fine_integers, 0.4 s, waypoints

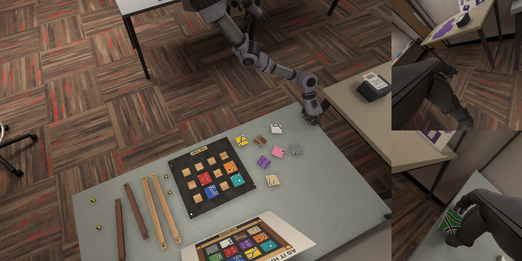R 617 -249 24, -1 0 -100, 71 -71 0, 61, tips 15 9 124, 24 85 126, 5 85 126, -11 40 66, -27 38 59. L 230 320 121, 0 0 -100, -100 0 0, 96, tips 15 12 123, 26 -105 124, 5 -106 125, -16 -106 122, -40 -102 103. Base. Camera 230 -1007 1031, -16 47 -87, 97 25 -5
61668,-24891,2446,-28989,-12027,88,6066,1493,893,12442,2391,8453,12567,500,8465,12553,-1130,3995,6582,-2704,3758,5945,22977,31974,12071,-22222,22165,-59,9600,1503,1203,12307,2592,-10548,12442,500,-10625,12529,-1612,-10634,12168,-3973,-10205,10317,0,0,0

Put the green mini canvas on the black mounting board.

61682,-24898,1575,-28998,-12032,47,3504,1493,1746,12445,2347,7942,12472,500,7816,12517,-1145,3993,6592,-2707,3757,5953,22972,31972,12070,-22224,22167,-58,9600,1500,1196,12309,2592,-10542,12444,500,-10618,12530,-1612,-10633,12168,-3972,-10201,10319,7,-8,0
